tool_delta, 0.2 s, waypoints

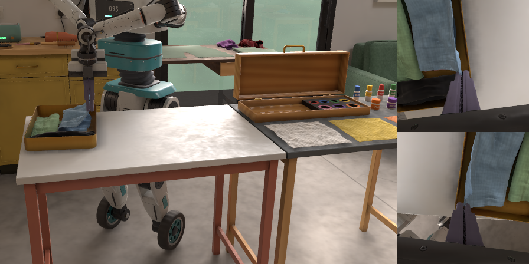R -425 500 1806, 1 100 0, -98 1 -21, 2. L -376 501 1577, 0 100 0, 98 0 21, 2. Base. Camera 618, 1 35 94, 100 -3 0

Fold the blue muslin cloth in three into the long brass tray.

R500504482500500500498 L501496482500500500501 B500500500
